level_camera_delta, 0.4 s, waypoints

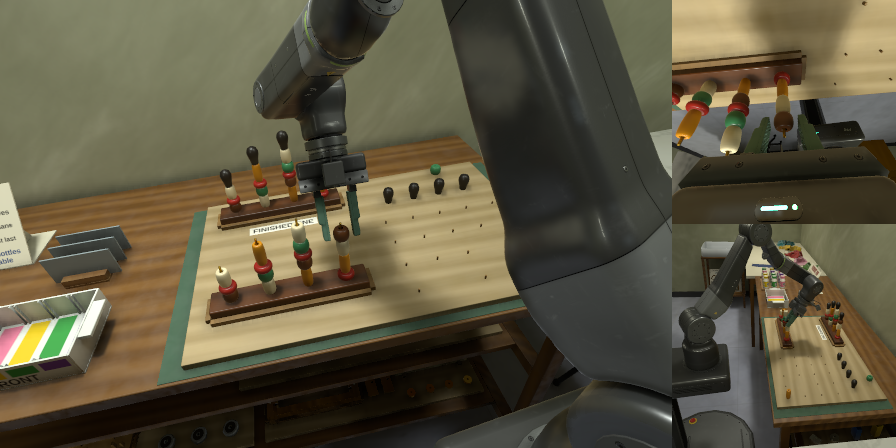R -26 384 473, 9 87 -49, 98 0 18, 39. Base. Camera 533, -6 61 79, 100 9 0

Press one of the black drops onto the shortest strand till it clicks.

R500488509
